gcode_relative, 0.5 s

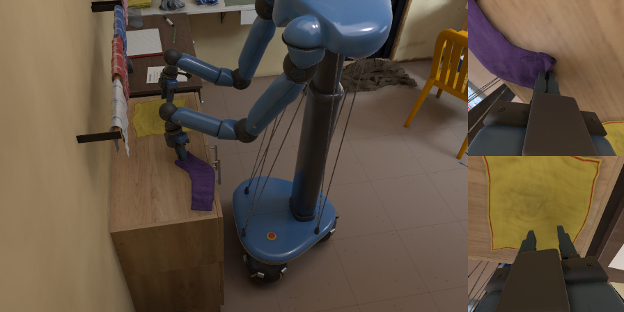R 524 -274 883, 21 3 -98, 34 -94 4, 45. L 487 48 819, -16 17 -97, 65 -72 -24, 7. Base. Camera 518 1368 2124, -13 -70 -71, -98 18 1

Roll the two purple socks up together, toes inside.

T2 G91 G1 X-1.5 Y2.2 Z2.5 A-1.0 B-1.0 C0.0 S8.2
